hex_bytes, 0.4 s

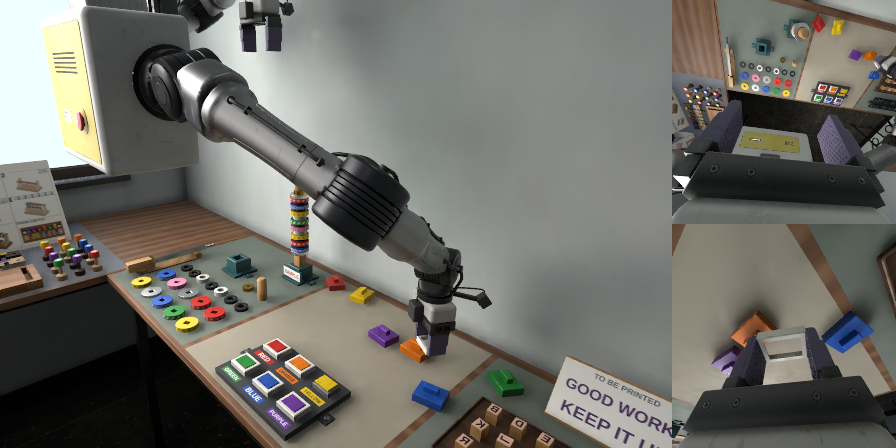R 205 520 753, 1 100 -1, 21 -1 -98, 50. L -185 -55 1132, 0 100 0, 69 0 -73, 94. Base. Camera 583, 1 34 94, 100 -2 0

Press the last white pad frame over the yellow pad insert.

3778B37AE801807533907800800800800800800000800800800
